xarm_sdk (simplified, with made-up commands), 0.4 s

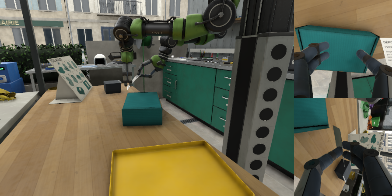R 461 -101 174, 86 9 -51, 50 6 86, 0, tips 0 -7 144, 12 5 147, -12 5 146. L 513 49 164, 0 0 -100, 2 -100 0, 55, tips 0 37 146, 12 -35 146, -12 -36 147. Base. Camera 431 825 316, 0 -96 -29, -100 1 -2
right.set_servo_cartesian([461.1, -101.1, 174.4, 120.4, 0.4, 96.0])
right.set_gripper_position(0)
right.move_thumb(0.0, -7.5, 144.3)
right.move_index(11.5, 5.0, 146.7)
right.move_middle(-11.5, 5.2, 146.5)
left.set_servo_cartesian([512.9, 49.0, 163.5, -179.9, 0.3, 1.1])
left.set_gripper_position(370)
left.move_thumb(0.0, 36.6, 145.5)
left.move_index(11.5, -35.4, 146.2)
left.move_middle(-11.5, -35.5, 146.9)
base.move(0.0, 0.0, 0.0)

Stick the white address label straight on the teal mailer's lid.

right.set_servo_cartesian([434.3, 19.8, 172.8, 120.8, 0.1, 91.7])
right.set_gripper_position(4)
right.move_thumb(0.0, 0.9, 140.6)
right.move_index(11.5, -4.1, 142.6)
right.move_middle(-11.5, -3.3, 142.6)
left.set_servo_cartesian([513.1, 49.1, 163.5, -179.9, 0.3, 1.1])
left.move_thumb(0.0, 36.9, 145.6)
left.move_index(11.5, -35.7, 146.2)
left.move_middle(-11.5, -35.0, 147.0)
base.move(0.1, 0.0, 0.0)
